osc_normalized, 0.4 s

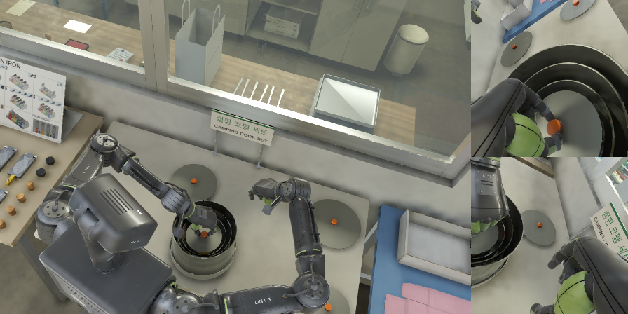R 520 -169 252, 0 0 -100, 25 97 0, 36, tips 15 11 124, 15 82 125, 6 43 74, -10 40 66, -21 39 59. L 379 -46 121, 0 0 -100, -58 82 0, 9, tips 15 -30 124, 15 -63 125, 6 -45 62, -10 -43 56, -22 -42 50. Base. Camera -200 -408 1441, 56 27 -78, 55 -83 9

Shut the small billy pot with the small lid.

[0.000, 0.000, 0.000, 0.000, 0.000, 0.000, 0.25, 0.000, 0.000, 0.000, 0.000, 0.000, 0.000, 0.000, 0.000, 0.000, 0.000, 0.000, 0.000, 0.000, 0.000, 0.000, -0.001, -0.002, -0.075, -0.020, 0.013, 0.008, 1.00, 0.000, 0.000, 0.000, 0.000, 0.000, 0.000, 0.000, 0.000, 0.000, 0.000, 0.000, 0.000, 0.000, 0.000, 0.000, 0.000, 0.000, 0.000]
